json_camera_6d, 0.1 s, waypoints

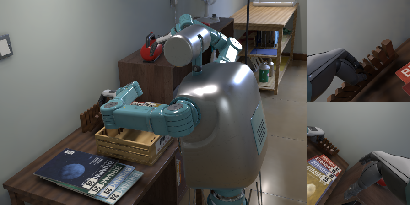R 41 -237 1841, -9 87 48, -90 -28 34, 96, tips 15 -12 123, 21 106 124, 4 106 125. L -242 24 1776, -37 74 57, 82 55 -19, 8, tips 16 -27 124, 20 -51 124, 2 -50 125. Base. Camera 842, -6 -91 -41
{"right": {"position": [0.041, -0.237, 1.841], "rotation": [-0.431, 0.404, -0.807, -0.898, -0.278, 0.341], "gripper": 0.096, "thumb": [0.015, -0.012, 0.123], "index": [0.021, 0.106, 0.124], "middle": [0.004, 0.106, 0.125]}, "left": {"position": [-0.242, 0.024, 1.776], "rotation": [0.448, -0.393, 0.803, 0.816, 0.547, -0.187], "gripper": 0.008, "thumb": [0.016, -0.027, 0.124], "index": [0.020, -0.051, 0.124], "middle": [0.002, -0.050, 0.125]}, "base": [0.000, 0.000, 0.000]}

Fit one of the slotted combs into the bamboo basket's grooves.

{"right": {"position": [0.041, -0.237, 1.841], "rotation": [-0.431, 0.404, -0.807, -0.898, -0.278, 0.340], "gripper": 0.096, "thumb": [0.015, -0.012, 0.123], "index": [0.021, 0.106, 0.124], "middle": [0.004, 0.106, 0.125]}, "left": {"position": [-0.242, -0.016, 1.752], "rotation": [0.441, -0.398, 0.805, 0.823, 0.536, -0.186], "gripper": 0.000, "thumb": [0.016, -0.049, 0.117], "index": [0.020, -0.039, 0.119], "middle": [0.004, -0.041, 0.120]}, "base": [0.000, 0.000, 0.000]}
